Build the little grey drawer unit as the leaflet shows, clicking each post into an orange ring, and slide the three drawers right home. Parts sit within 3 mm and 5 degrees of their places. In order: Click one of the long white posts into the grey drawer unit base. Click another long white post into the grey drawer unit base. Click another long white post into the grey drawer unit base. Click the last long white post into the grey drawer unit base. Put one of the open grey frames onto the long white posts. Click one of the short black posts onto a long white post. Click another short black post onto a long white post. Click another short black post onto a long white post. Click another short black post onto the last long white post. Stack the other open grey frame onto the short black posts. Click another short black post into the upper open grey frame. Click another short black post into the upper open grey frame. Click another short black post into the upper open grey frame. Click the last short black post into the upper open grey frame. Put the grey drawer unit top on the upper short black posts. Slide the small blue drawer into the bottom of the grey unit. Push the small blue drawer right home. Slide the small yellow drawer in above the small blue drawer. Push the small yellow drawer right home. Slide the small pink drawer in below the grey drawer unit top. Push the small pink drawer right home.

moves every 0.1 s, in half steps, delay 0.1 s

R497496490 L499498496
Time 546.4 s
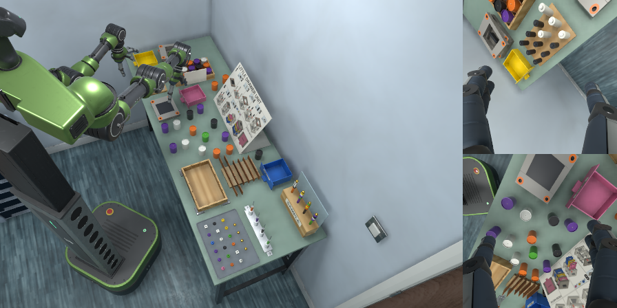C558 R454857567500600500544500590126t500425646i512574647m488574647e438770504 L385856615521588543461548421126t500575645i512426647m488426647e342803527

Lt500502499i500498499m500498499
Lt500510495i500490495m500490495
Lt500520488i500480489m500480489
Lt500523484i500476485m500476485
Lt500518486i500481486m500481486
hold
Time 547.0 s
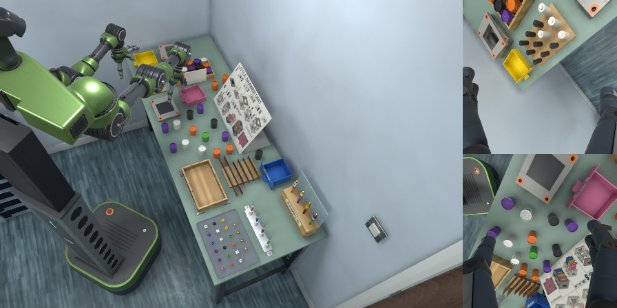C558 R454857567500600500544500590126t500425646i512574647m488574647e438770504 L385856615521588543461548421126t500596633i512405635m488405635e342803527

hold
hold
R501496492502498500500 L499498496502502500500t500499500i500501501m500501501
R513506494508490501500 L502504490504512497500t500490507i500510506m500510506
R528518496517480504500 L507510483505526495500t500487509i500513508m500513508
R550532494529464504500 L514518472511544492500t500488509i500512508m500512508
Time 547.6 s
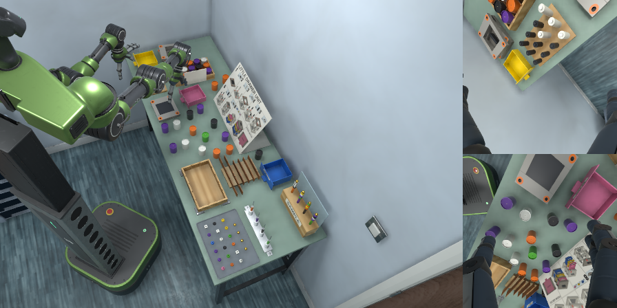C558 R454857567500600500544500590126t500425646i512574647m488574647e438771504 L385856615522588543461548422126t500599629i512400630m488400630e341803527

R565540490537450502500 L516524461515560490500t500489508i500511507m500511507
R576542478540440500500 L518530449517570489500t500487508i500513508m500513508
R578538466538432498500 L517530439519574491500t500486507i500513508m500513508
R575532446534430495500 L512530431519576495500t500487504i500511506m500511506
R570526431529426492500 L505530428520576497500t500489502i500511503m500511503
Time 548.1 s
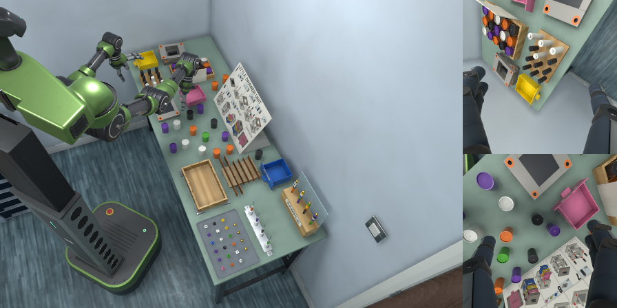C558 R466864566494598521515480597126t500425646i512574647m488574647e441791490 L389861609542582538439557444126t500580643i512419642m488419642e337811518

R565518411522426487500 L499528425520576499500t500487500i500511501m500511501
R561510394516426483500 L493526424520576501500t500488500i500512500m500512500
R552502379507428481500 L486524421521576505500t500489500i500511500m500511500
R545496370501430480500 L480522420521576507500t500488500i500512500m500512500
R538490367497436478500 L473522417522576509500t500488500i500512500m500512500
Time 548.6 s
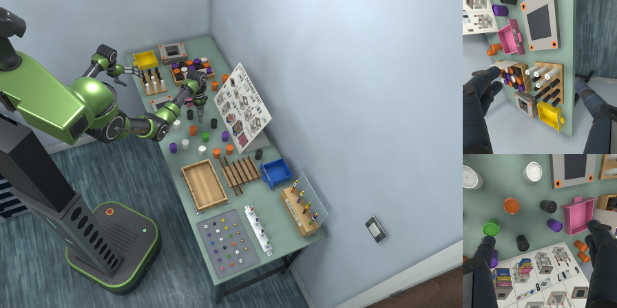C558 R481869548486594532460465584126t500425646i512574647m488574647e439810469 L390867592560577520422562496102t500559646i512439647m488439647e331819504

R532484364491442479500 L467522418522576511500t500489500i500512500m500512500
R526478365487446480500 L461520419522574515500t500489500i500512500m500512500
R520474363483452480500 L456518422523574517500t500488500i500512500m500512500
R516470364481456481500 L450518425523574521500t500488500i500512500m500512500
R512466365479460481500 L444516428524572523500t500488500i500512500m500512500
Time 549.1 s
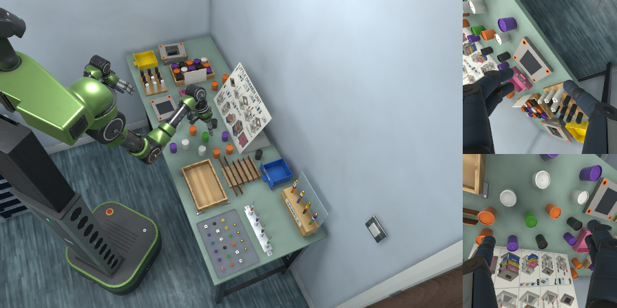C558 R488866524487596523427475563126t500425646i512574647m488574647e432821449 L385871577560580501427554542070t500543646i512455647m488455647e324824490

R508462369477462481500 L441512430524572525500t500488500i500512500m500512500
R507462373475466484500 L435510435524570525500t500487500i500512500m500512500
R504468396478472485500 L432506440525570529500t500494500i500512500m500512500
R502474421482480491500 L429502444525568531500t500495500i500505500m500505500
R501484453489488494500 L423496449525568533500i500505500m500505500
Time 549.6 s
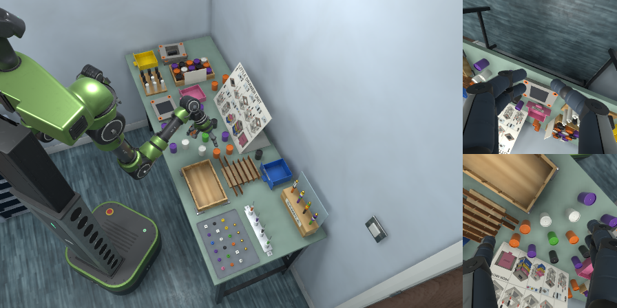C558 R491859494497600505409495541126t500425646i512574647m488574647e424826435 L371875561540591488456530584031t500523646i512475647m488475647e317827476

R500492476495494497500 L420492454525566535500t500491497i500505498m500505498
L421488459526564537500t500499500i500503500m500503500
L426486465526560537500i500501500m500501500
L439486473521550531500
L455488481516536524500
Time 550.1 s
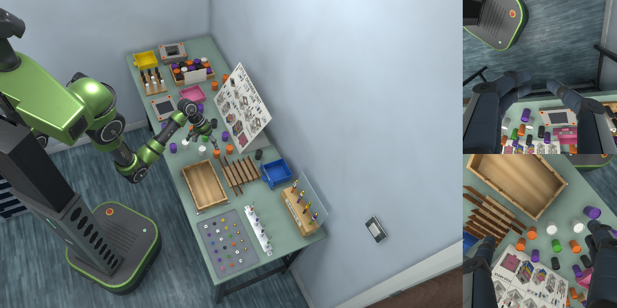C558 R492857488500600500407500536126t500425646i512574647m488574647e422826432 L355874552511599494495507600022t500519645i512480646m488480646e309827462

R498498500 L472492488510522515500t500501500
hold
hold
hold
hold
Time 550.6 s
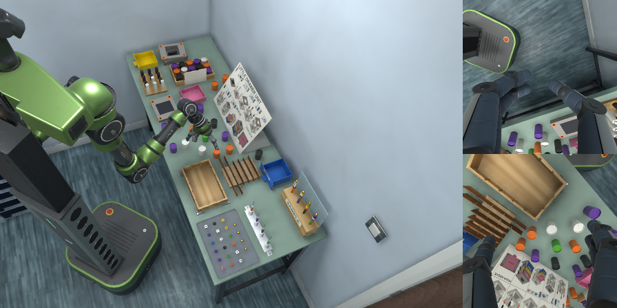C558 R491857488500600500407500536126t500425646i512574647m488574647e422826432 L349872549500600500512500599024t500521646i512480646m488480646e306826456

hold
hold
R497498496
R497498496 L497500496
R497498496
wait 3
B503504496
B508511488
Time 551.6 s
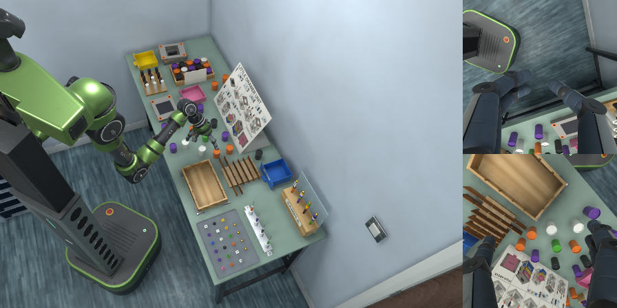C558 R491857488500600500407500536126t500425646i512574647m488574647e421826432 L349872549500600500512500599024t500521646i512480646m488480646e306826456

B513518479
B519525471
B524532464
B529538457
B533543451
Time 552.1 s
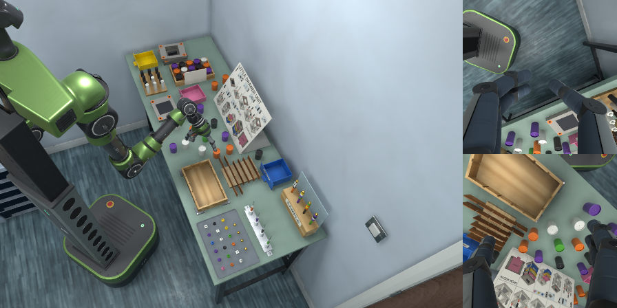C558 R490857488500600500410499544126t500425646i512574647m488574647e416826438 L354872561500600500520500598024t500521646i512480646m488480646e303826472

B536546446
B539549442
B541551439
B542553438
B542553438
